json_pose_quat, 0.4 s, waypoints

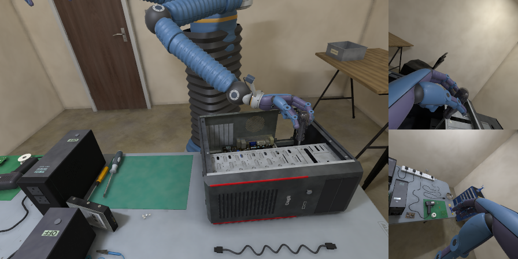R 871 10 630, 0 0 -100, 100 0 0, 116, tips 15 -27 139, 23 111 142, 6 111 142, -11 112 137. L 495 879 250, 37 90 -24, 92 -40 -6, 29, tips 12 -19 145, 24 -62 142, 6 -63 142, -10 -36 58. Camera 1057 1096 598, -50 -67 -55, -76 64 -9
{"right": {"position": [0.871, 0.010, 0.630], "rotation": [0.001, -0.707, -0.707, 0.001], "gripper": 0.116, "thumb": [0.015, -0.027, 0.139], "index": [0.023, 0.111, 0.142], "middle": [0.006, 0.111, 0.142], "ring": [-0.011, 0.112, 0.137]}, "left": {"position": [0.495, 0.879, 0.250], "rotation": [0.358, -0.669, -0.417, -0.501], "gripper": 0.029, "thumb": [0.012, -0.019, 0.145], "index": [0.024, -0.062, 0.142], "middle": [0.006, -0.063, 0.142], "ring": [-0.010, -0.036, 0.058]}}

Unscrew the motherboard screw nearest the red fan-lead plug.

{"right": {"position": [0.870, 0.012, 0.627], "rotation": [0.001, -0.707, -0.707, 0.002]}, "left": {"position": [0.493, 0.881, 0.246], "rotation": [0.337, -0.688, -0.381, -0.517], "gripper": 0.014, "thumb": [0.016, -0.040, 0.145], "index": [0.022, -0.050, 0.137], "middle": [0.006, -0.050, 0.136]}}
